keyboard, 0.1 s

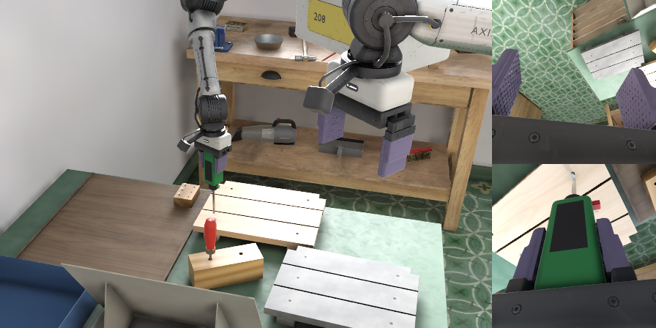R -78 854 1486, 0 100 0, -78 0 62, 42. L 149 354 666, 0 100 0, -60 0 80, 94. Base. Camera 1088, 1 50 87, 100 -2 0

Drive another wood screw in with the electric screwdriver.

R> r4 x10
